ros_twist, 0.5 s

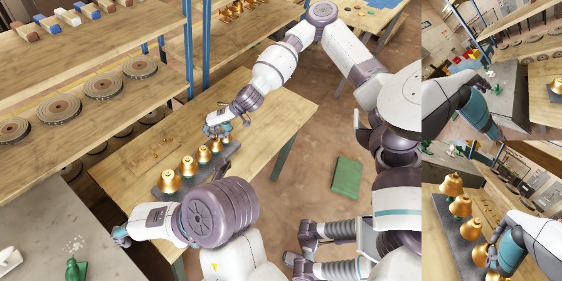R 651 -161 130, 0 1 -100, 98 20 0, 0, tips 24 42 133, 27 71 136, 9 54 92. L 594 398 437, 0 -1 -100, -97 -24 0, 119, tips 21 14 152, 30 -130 154, 6 -130 154. Base. Camera 445 544 992, 20 -61 -77, -94 -34 3

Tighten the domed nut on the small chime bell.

right_twist: {linear: {x: 0.000, y: -0.003, z: -0.001}, angular: {x: 0.00, y: 0.01, z: -1.23}}
right_gripper: {position: 0.000}
right_thumb: {thumb_x: 0.004, thumb_y: 0.012, thumb_z: -0.007}
right_index: {index_x: 0.004, index_y: -0.013, index_z: -0.010}
right_middle: {middle_x: 0.000, middle_y: -0.002, middle_z: -0.006}
left_twist: {linear: {x: 0.000, y: 0.000, z: 0.000}, angular: {x: 0.00, y: 0.00, z: 0.00}}
left_gripper: {position: 0.119}
left_thumb: {thumb_x: 0.000, thumb_y: 0.000, thumb_z: 0.000}
left_index: {index_x: 0.000, index_y: 0.000, index_z: 0.000}
left_middle: {middle_x: 0.000, middle_y: 0.000, middle_z: 0.000}
cmd_vel: {linear: {x: 0.000, y: 0.000}, angular: {z: 0.000}}
